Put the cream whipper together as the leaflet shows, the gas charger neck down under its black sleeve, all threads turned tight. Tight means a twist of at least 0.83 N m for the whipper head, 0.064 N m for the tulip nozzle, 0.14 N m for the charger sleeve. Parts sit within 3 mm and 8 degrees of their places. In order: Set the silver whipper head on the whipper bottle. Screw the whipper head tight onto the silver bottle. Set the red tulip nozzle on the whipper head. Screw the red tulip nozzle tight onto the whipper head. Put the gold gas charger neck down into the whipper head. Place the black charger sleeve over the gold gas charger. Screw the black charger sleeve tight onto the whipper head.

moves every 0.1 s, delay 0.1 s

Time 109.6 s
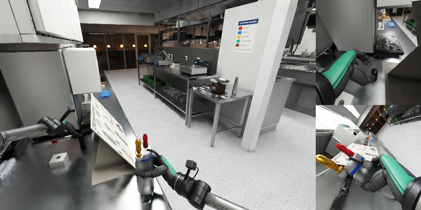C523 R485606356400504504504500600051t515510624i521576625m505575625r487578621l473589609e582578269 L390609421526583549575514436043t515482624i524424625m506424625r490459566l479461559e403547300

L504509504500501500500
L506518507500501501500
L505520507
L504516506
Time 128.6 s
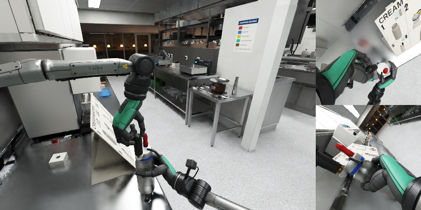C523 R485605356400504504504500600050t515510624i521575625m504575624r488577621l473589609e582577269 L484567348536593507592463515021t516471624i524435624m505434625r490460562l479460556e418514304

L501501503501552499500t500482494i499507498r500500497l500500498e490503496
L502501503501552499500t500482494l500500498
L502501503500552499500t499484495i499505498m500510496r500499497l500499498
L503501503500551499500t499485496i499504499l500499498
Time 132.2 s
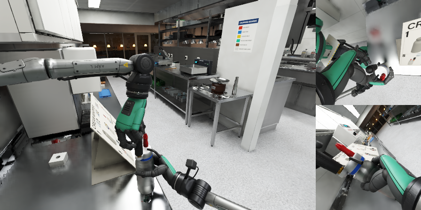C523 R485605356400504504504500600050t515510624i521575625m504575624r488578621l473589609e582577269 L485567347516592534542462583035t515478624i524428625m507428625r490460566l478461560e422512305

L502499500500468500500
hold
hold
L500500499500500500500
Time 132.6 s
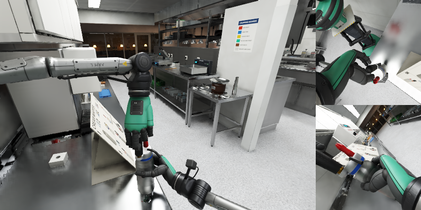C523 R485605356400504504504500600050t515510624i521575625m504575624r488578621l473589609e582577269 L485567348502592538507462592035t515478624i524428625m507428625r490459566l478461560e422512305

hold
hold
L500499500500502500500t500497500i500502500m500502500
L500499500500504500500t500495500i500504500m500504500
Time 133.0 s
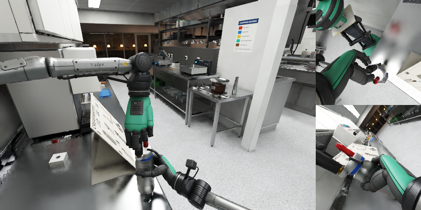C523 R485605356400504504504500600050t515510624i521575625m504575624r488578621l473589609e582577269 L485567347502592538507462592035t515478624i524428625m507428625r490459566l478461560e422512305

L500500500500506500500t500495500m500504500
L499500500500510500500t500495500i500504500m500504500
L499500500500519500500t500496500i500504500m500504500
L498500500500529500500t500501500m500504500
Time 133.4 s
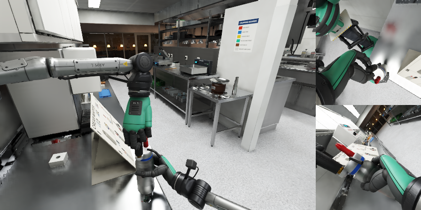C523 R485605356400504504504500600050t515510624i521575625m504575624r488578621l473589609e582577269 L485567347509593537524462589025t516473625i524433625m507433625r490459566l478461560e422513305

L497500501501539500500t500489497i500503499m499504499r500500499l501500499e499500499
L497500502501547500500t500478493i499507498m499508497r500500497l501500497
L498500502500551500500t501474491i499508497m499509496
Rt501515499 L498500502500552500500t500478493r500500497e494501498
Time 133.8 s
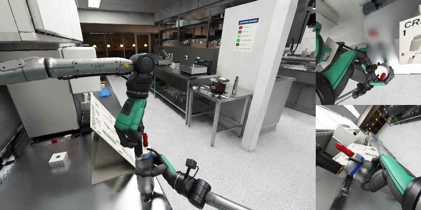C523 R485605356400504504504500600050t515510624i521575625m504575624r488578621l473589609e582577269 L484567348527593526569462562021t517471624i524435625m506433625r490460564l479461558e421513305

L498500503501552500500i499509498m500511496r500500497l501500497
L499500503501551500500t499481494i499508498
L500500503500551500500r500500497e490503496
L501500503500552499500t498483495i499507498m500510496r499500497l500500498
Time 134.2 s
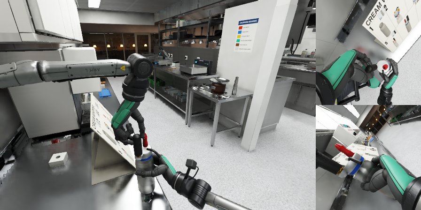C523 R485605356400504504504500600050t515510624i521575625m504575624r488578621l473589609e582577269 L484567348536593496592463487021t517470624i524436625m506433625r491460561l480461555e417514304

L502500503501552499500t498485495i499506498m500509496l500500498
L502500503501551499500t498485496i499505499m500508497r500499497e489505496
L502500502500551500500t498486496r500499498l500499499
L503500501500551500500l500499499
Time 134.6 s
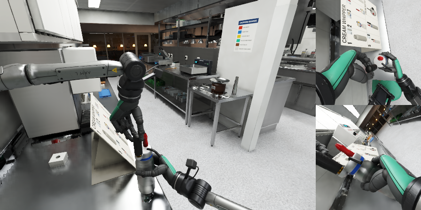C523 R485605356400504504504500600050t516510624i521575625m504575624r488577621l473589609e582577269 L485567348522593471557463426021t516471624i523435625m506433625r490459558l479461552e413517302

L504501501501552499500t499487496r499499499e491507497
L503500500501552499500i499504499l500499499e492506497
L503500499500551499500t499488497m501507498r500499499
L503500499500551499500r500499499l500499499
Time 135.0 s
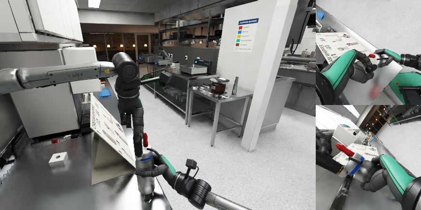C523 R485605356400504504504500600050t516510624i521575625m504575624r488577621l473589609e582577269 L485567348495593464489463408022t515471624i523435625m506433625r490458557l478459551e409520301

L502500499501552499500i500504499
L502500498501548500500r500499499e500505502
L501500499500530500500
hold
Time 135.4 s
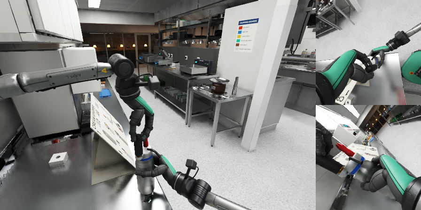C523 R485605356400504504504500600050t516510624i521575625m504575624r488577621l473589609e582578269 L485567348474593474438463431022t515471624i524436625m506433625r490457556l478459551e409523302

Lt499489497i499503499
Lt499490497m500506498
Lt499492498i499502499m500505498
L500500500500496500500t500497500i500501500m500502500
L500500501499489500500t500501500i501500500m500499500
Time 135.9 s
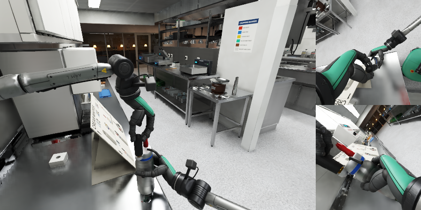C523 R485605356400504504504500600050t516510624i521575625m504575624r488577621l473589609e582578269 L485567348473593474435463434022t515471624i523435625m506433625r490457556l478459551e409523302

L498500501499472501500t500501500i500499500m500498500
L497500502498455501500t500501500i500498500m500497500
L496500501498446500500t501502500i500497500m500497500e502491498
L496500501499444501500t501505500i500494500m500496500r500501502l500501501e504488498
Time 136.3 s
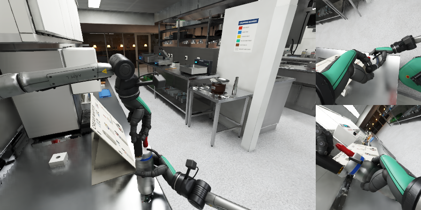C523 R485605356400504504504500600050t516510624i521575625m504575624r488577621l473589609e582577269 L485567348486592465467462414026t515473625i524434625m507431625r490457556l478459551e409522302

L496500500499445501500i500494500m500498500
L497500499499445501500t500503500i500496501r500501505l500501504
L497500498499445500500r500501504
L497500498499444500500r500501507l501501506e510492503
